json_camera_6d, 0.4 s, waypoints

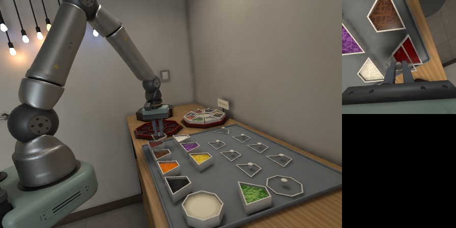R -53 85 879, 13 96 26, -98 9 16, 14. Camera 1208, -12 -96 -26
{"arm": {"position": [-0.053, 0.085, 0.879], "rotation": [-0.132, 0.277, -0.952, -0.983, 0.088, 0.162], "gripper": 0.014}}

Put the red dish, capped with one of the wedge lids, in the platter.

{"arm": {"position": [-0.070, 0.088, 0.875], "rotation": [-0.131, 0.278, -0.951, -0.984, 0.080, 0.159], "gripper": 0.000}}
